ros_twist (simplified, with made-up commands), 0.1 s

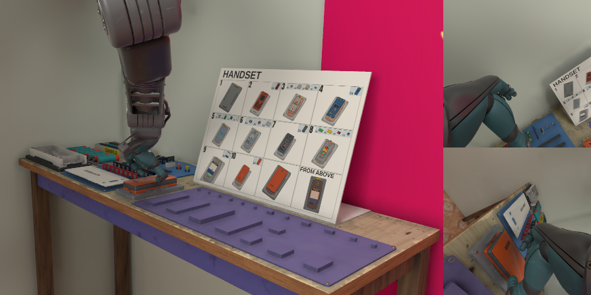R 258 -130 28, 51 0 -86, -1 100 0, 34, tips 15 13 110, 15 81 112, 6 44 72, -10 40 64. L 340 -21 445, 0 0 -100, -100 0 0, 96, tips 15 12 123, 21 -106 124, 4 -106 125, -13 -107 122. Base. Camera -343 -997 296, 68 71 -18, 73 -69 2

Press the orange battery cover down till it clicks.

right_twist: {linear: {x: 0.007, y: -0.006, z: 0.067}, angular: {x: 0.00, y: 0.00, z: 0.00}}
right_gripper: {position: 0.034}
right_thumb: {thumb_x: 0.000, thumb_y: 0.000, thumb_z: 0.000}
right_index: {index_x: 0.000, index_y: 0.000, index_z: 0.000}
right_middle: {middle_x: 0.000, middle_y: 0.000, middle_z: 0.000}
right_ring: {ring_x: 0.000, ring_y: 0.000, ring_z: 0.000}
left_twist: {linear: {x: 0.000, y: 0.000, z: 0.000}, angular: {x: 0.00, y: 0.00, z: 0.00}}
left_gripper: {position: 0.096}
left_thumb: {thumb_x: 0.000, thumb_y: 0.000, thumb_z: 0.000}
left_index: {index_x: 0.000, index_y: 0.000, index_z: 0.000}
left_middle: {middle_x: 0.000, middle_y: 0.000, middle_z: 0.000}
left_ring: {ring_x: 0.000, ring_y: 0.000, ring_z: 0.000}
cmd_vel: {linear: {x: 0.000, y: 0.000}, angular: {z: 0.00}}
